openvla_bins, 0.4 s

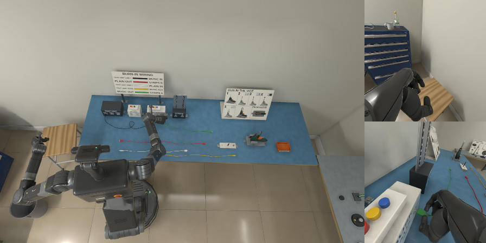R -182 -26 1927, -3 6 100, 100 5 3, 4, tips 17 33 107, 18 59 109, 7 45 63, -10 43 56, -22 42 51. L -1055 124 1633, 5 -18 98, 99 15 -2, 14, tips 17 -27 107, 17 -68 108, 6 -43 74, -10 -40 66, -21 -39 60. Base. Camera 1710, 5 -49 -87

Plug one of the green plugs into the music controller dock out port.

129 125 129 133 127 125 0 128 128 128 128 128 128 128 128 128 128 128 128 128 128 128 128 128 127 128 128 128 36 128 128 128 128 128 128 128 128 128 128 128 128 128 128 128 128 128 128
